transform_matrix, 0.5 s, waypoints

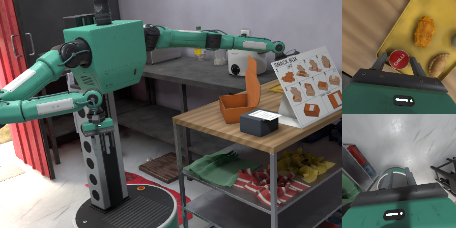R 383 -361 43, 10 -7 -99, -46 -89 2, 34. L 529 882 21, 25 10 -96, 36 -93 0, 69. Base. Camera 1541 -1185 629, -65 69 -32, 74 66 -10
right matrix: 0.882 -0.460 0.101 0.383 -0.455 -0.888 -0.072 -0.361 0.123 0.017 -0.992 0.043; gripper: 0.034
left matrix: 0.898 0.359 0.254 0.529 0.346 -0.933 0.095 0.882 0.271 0.003 -0.962 0.021; gripper: 0.069
base: 0.000 0.000 0.000

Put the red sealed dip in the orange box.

left matrix: 0.898 0.359 0.254 0.530 0.346 -0.933 0.095 0.882 0.271 0.003 -0.962 0.021; gripper: 0.067
